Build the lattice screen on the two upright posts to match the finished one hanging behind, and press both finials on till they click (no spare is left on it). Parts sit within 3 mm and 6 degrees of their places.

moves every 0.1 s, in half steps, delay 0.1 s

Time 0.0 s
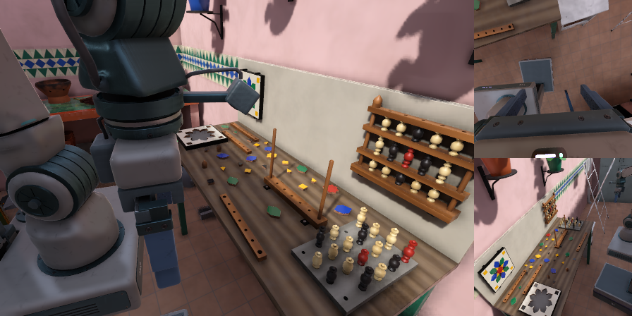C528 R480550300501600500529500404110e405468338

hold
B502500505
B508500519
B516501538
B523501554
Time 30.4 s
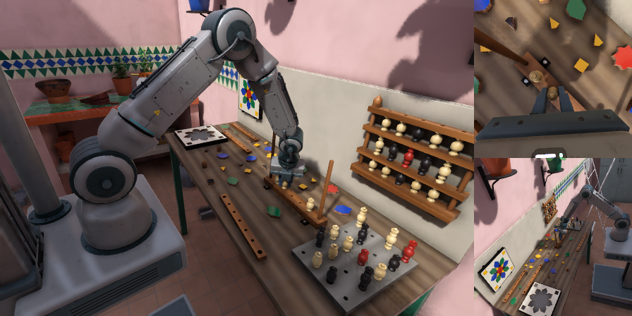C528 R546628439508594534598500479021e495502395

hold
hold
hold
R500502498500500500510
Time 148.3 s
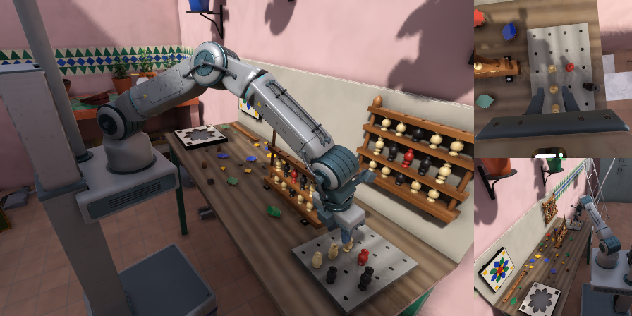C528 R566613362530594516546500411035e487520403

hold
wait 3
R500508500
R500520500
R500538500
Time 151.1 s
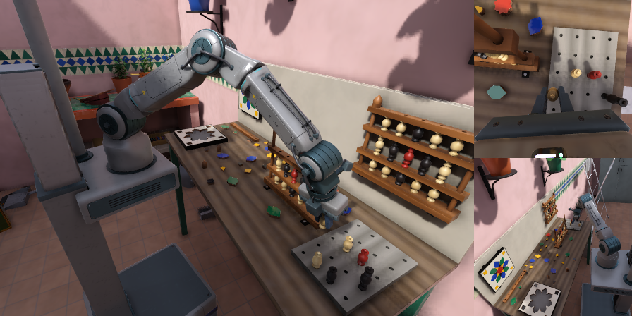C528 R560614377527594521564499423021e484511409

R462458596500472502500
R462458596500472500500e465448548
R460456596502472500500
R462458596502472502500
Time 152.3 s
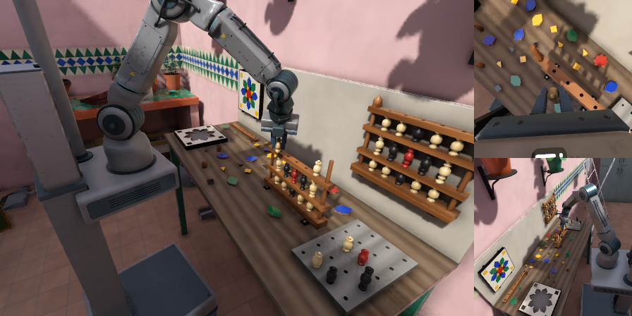C528 R536587439509594533597500475021e460483434

R526506534
R519508516500498500500
R509508506
R502508500
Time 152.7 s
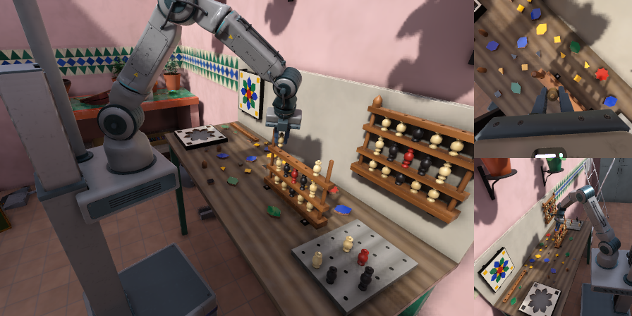C528 R540588448507594534598500480021e463485436

R500506498
hold
hold
R500500500
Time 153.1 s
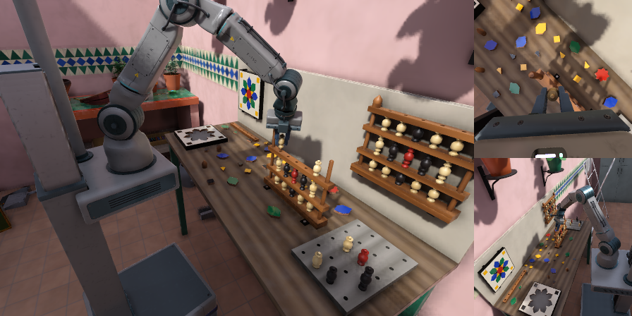C528 R540589448507594534598500480021e464485436

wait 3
R500506500500500498500
R500514500501500496500
R500516500
R500514500
R500512500
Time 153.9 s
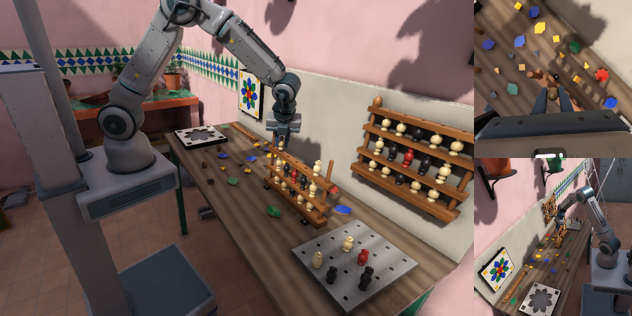C528 R540591448508594534598499480021e464486436

R500512500
R500508500
hold
hold
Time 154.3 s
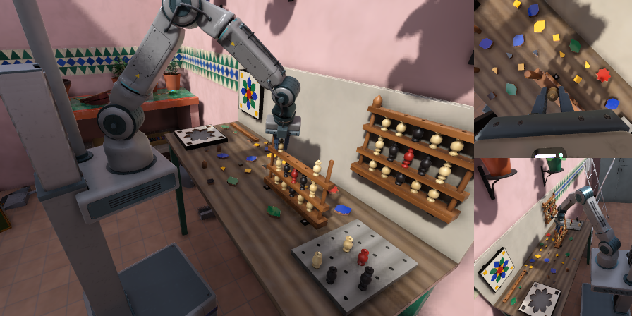C528 R540594448508594534598498480021e465487436

R500500500500500500510
R500500500500500500508
hold
R500500500
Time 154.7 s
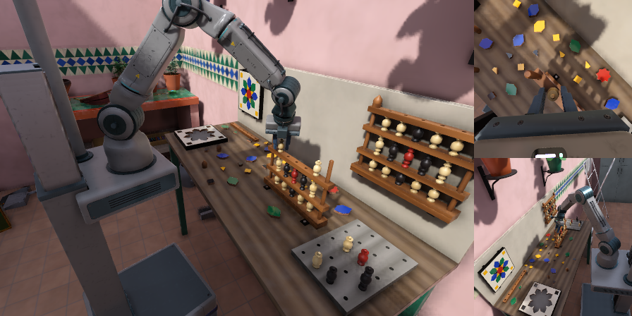C528 R540594448508594534598498480029e465487436

R499498494
R497494483
R494486460e493494492
R491480435
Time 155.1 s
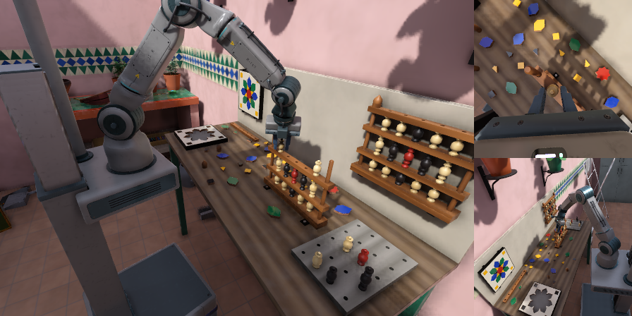C528 R540593445508594534598499480029e465486435

R495486415500508500500
R507502399500522500500
R516518395502532502500
R522526396500536502500
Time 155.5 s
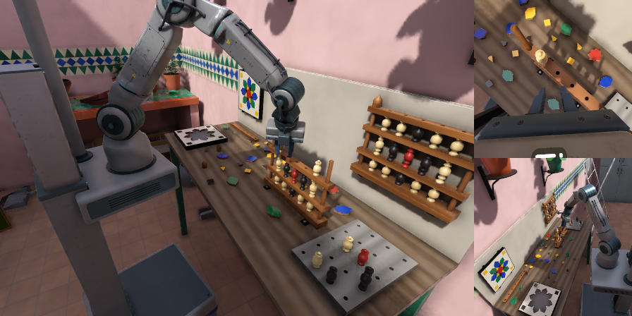C528 R540591426512594533595499470029e464486430

R524530397500536500503
R524530397500536500500
R522530394500538500500
R522530394500538500500
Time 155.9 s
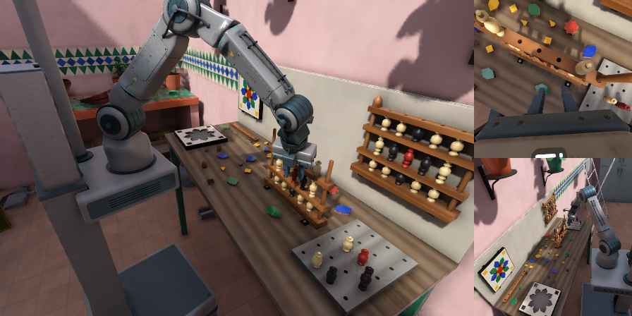C528 R545598403519594529584500445032e470491421

R520530394498536500500
R520530394498534500500
R520528396500536500503e530542465
R518528393500536500500
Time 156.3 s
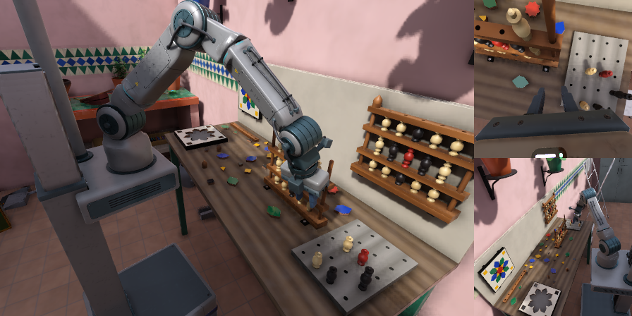C528 R549604380526594523566500425034e476499412

R515530401500532502500
R513530411498526502500
R510526433498516500500
R507520457
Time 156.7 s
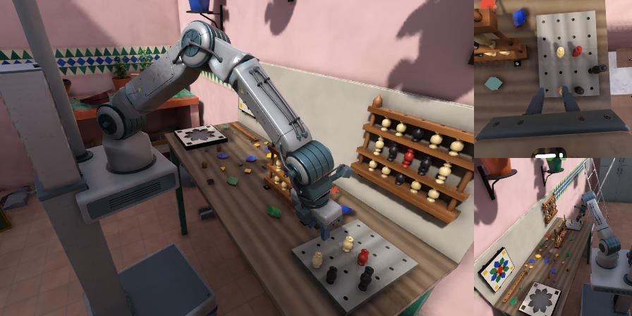C528 R553611358530594516547500412035e482511402

R503512476500502498500
R502504492
hold
hold
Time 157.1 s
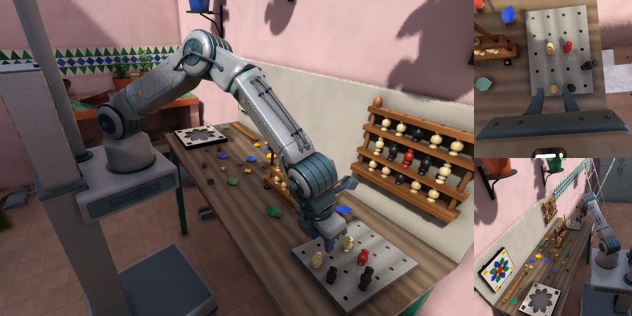C528 R553613355531594516547500411035e482514400

hold
R500500500
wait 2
R500508500
R500520500
R500538500
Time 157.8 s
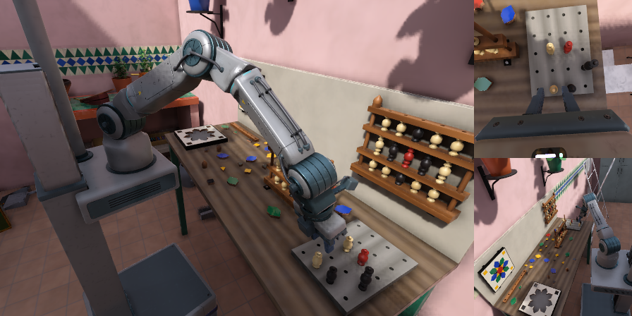C528 R553615355531594516547500412035e483514399

R500554500498500500500
R498562500
R500558500
R500544500
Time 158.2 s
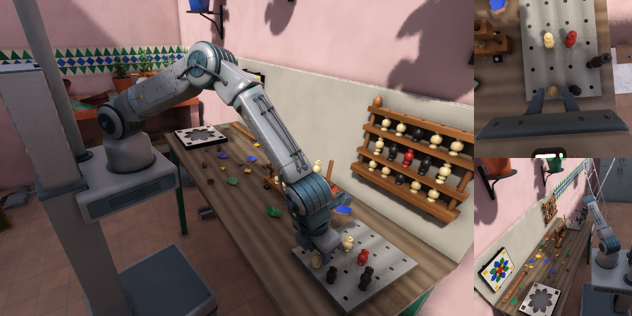C528 R553625355531594516547499412035e485519397

R500526500
R500510500
hold
hold
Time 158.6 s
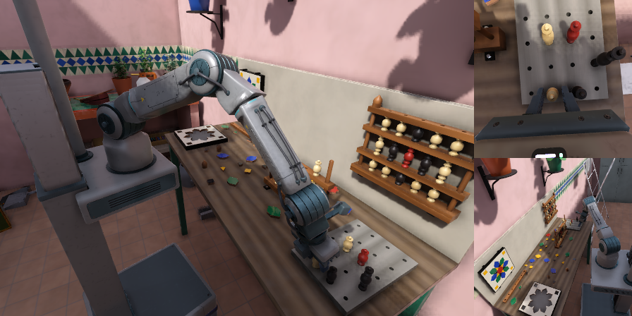C528 R554630355531594515547499412035e486523396

R498500500500500500465
hold
hold
hold
R500494502
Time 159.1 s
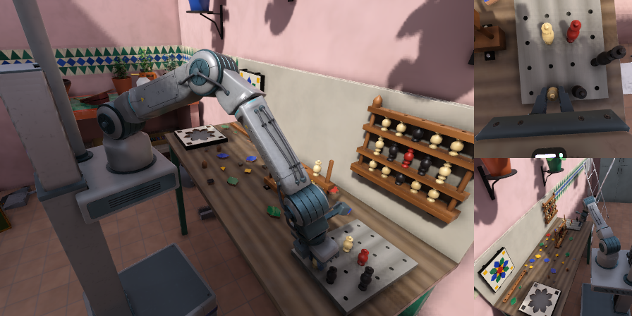C528 R553630355531594515547499412021e486523396

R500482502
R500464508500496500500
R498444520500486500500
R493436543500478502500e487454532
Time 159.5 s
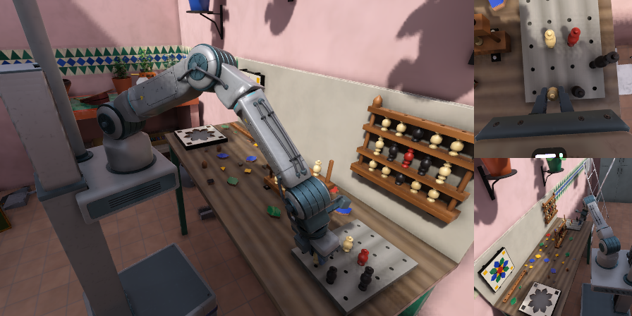C528 R553625356531594516549499413021e485520397

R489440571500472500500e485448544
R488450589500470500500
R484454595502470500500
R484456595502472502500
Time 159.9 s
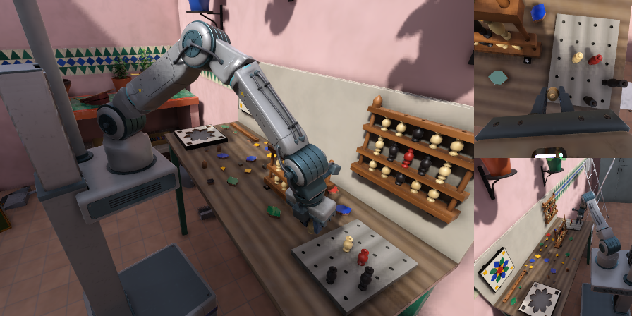C528 R551613372527594522566499424023e481509405

R484456597500472502500
R484456597500470500500
R480456594502470500500
R480456594502472500500
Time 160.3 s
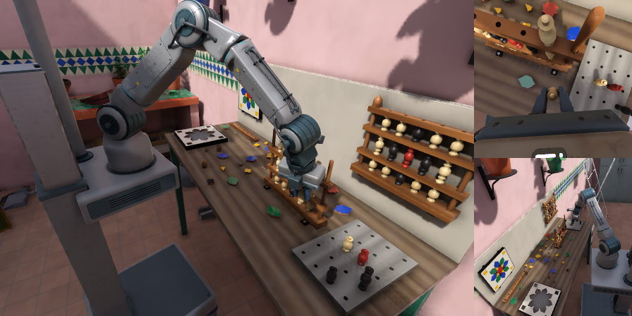C528 R547602395520594528582499443021e474496416

R480456594502472500500
R478456594500472500500
R478456594500472502500
R480458594500470502500
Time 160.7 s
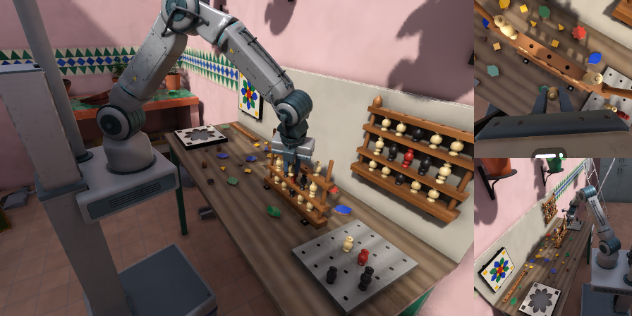C528 R543594413515594531591499459021e469490423

R485460593502470500500
R497470583502476500500e489488534
R517486567500484500500
R529500549500492500500
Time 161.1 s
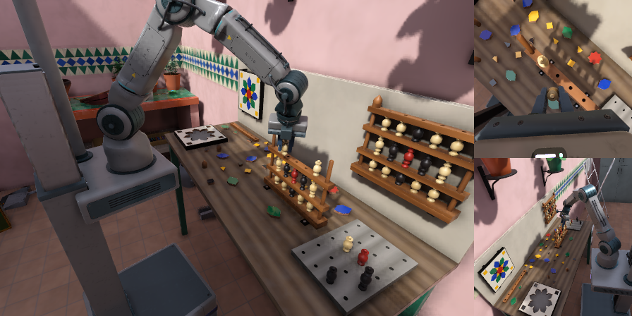C528 R541587432508594533597500477021e464486430

R527506528
R518508514
R507508506
R502508500
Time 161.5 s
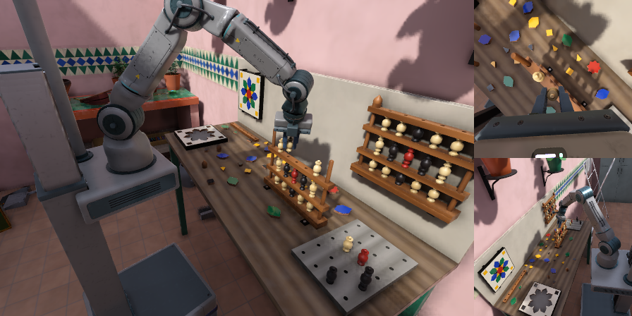C528 R546588438507594534598500479021e467488433

R500506498
hold
R500502500
hold
hold
